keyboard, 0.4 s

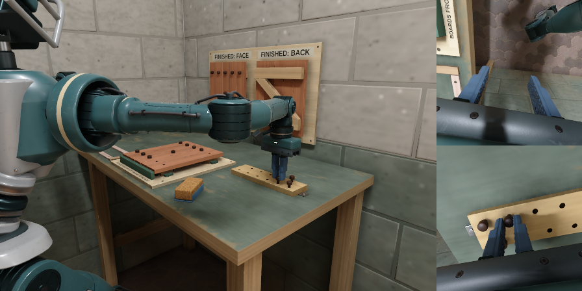R 183 316 833, 0 100 0, -65 0 76, 14. L -509 246 1009, 0 100 1, -83 0 -55, 61. Base. Camera 361, 0 26 97, 100 1 0

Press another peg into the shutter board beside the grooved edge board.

R> a21 r54 w8 x14
